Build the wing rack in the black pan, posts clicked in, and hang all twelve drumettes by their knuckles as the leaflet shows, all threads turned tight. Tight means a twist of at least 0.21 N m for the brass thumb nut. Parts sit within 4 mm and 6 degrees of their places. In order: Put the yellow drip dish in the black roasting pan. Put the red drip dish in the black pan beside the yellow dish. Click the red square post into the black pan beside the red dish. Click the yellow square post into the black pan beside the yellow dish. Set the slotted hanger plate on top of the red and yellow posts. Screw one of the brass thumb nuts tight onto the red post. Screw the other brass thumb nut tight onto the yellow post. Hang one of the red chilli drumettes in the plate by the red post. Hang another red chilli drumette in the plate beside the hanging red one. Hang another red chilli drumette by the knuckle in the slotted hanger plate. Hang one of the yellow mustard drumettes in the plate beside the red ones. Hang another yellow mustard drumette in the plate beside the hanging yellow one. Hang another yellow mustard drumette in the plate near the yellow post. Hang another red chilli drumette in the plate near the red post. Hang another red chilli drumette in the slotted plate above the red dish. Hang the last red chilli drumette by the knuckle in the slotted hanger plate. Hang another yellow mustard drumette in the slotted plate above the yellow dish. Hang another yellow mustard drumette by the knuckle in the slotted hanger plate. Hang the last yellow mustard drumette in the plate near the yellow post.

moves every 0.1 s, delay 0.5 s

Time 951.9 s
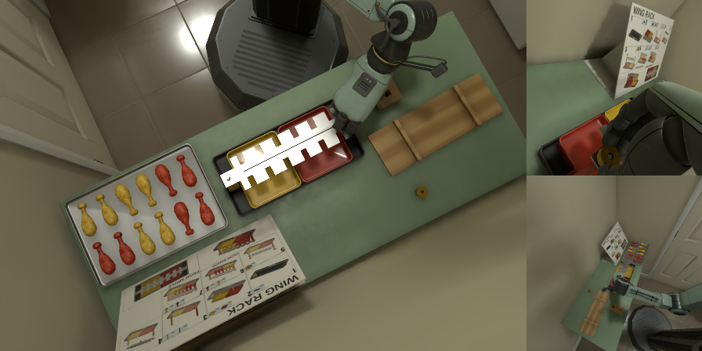C583 R550757313500600500433500425021t519536649i531577650m508576650r486551568e515724403

R501500499500499500500t502506498i499497499m500496498
R501500499500495500500t500501500i500499500m500499500
R501500500500486500500t500499500i500501500m500501500
R500500500500476500500
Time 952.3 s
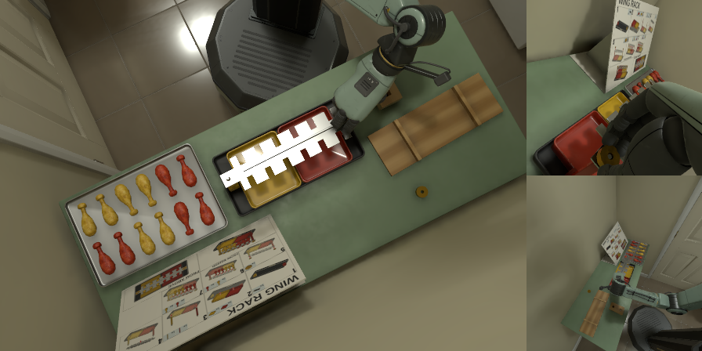C583 R550757313500600500428500431021t519536649i531577650m508576650r486551568e517723402

R500500500501468500500t500499500i500501500m500501500
R499500500500464500500i500502500m500501500
R499500500500465499500t500497500i500503500m500503500
R499500501500467499500
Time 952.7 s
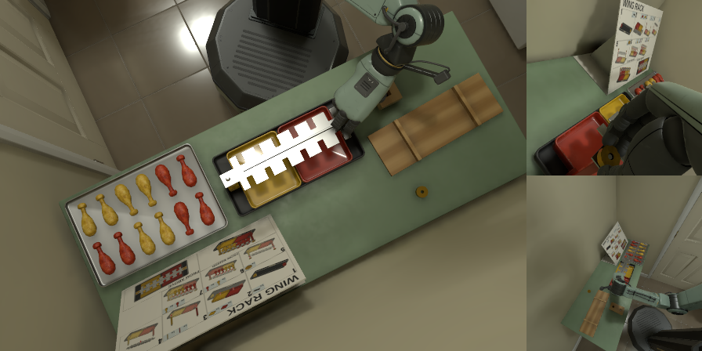C583 R550757313500600500432500427023t519535649i531577650m508576650r486551568e516723402

R499500500499468500500i500501500r500499502
R499500500499469500500r500499506
R499500500500470499500r500497508
R499500500500470499500r500498508
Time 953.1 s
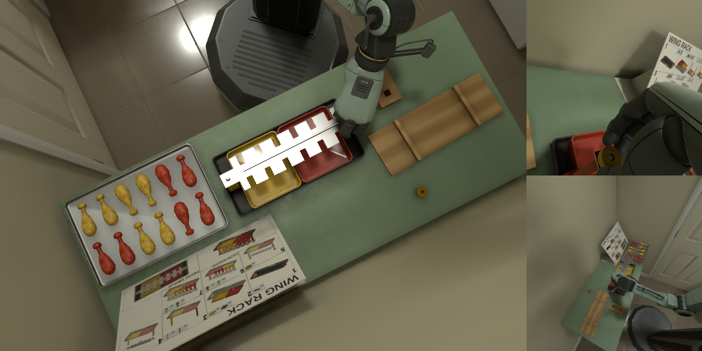C583 R550757313499600501475500403026t519533649i531579650m508578650r486551568e509725410

R499500499500470500500r500499506
R500500499500469500500t500501500
R500500499500468500500
R499501500501466500500
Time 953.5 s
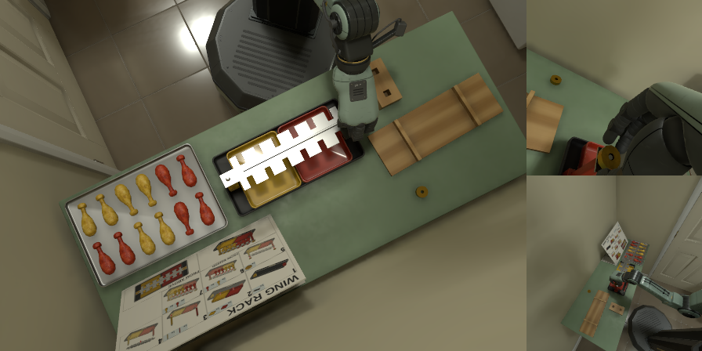C583 R550757313499600500523500403031t519531649i531581650m508581650r486550572e505725416

R499500500501464500500
R499500499501463500500
R500500499501462500500r500500501
R500500499501464500500
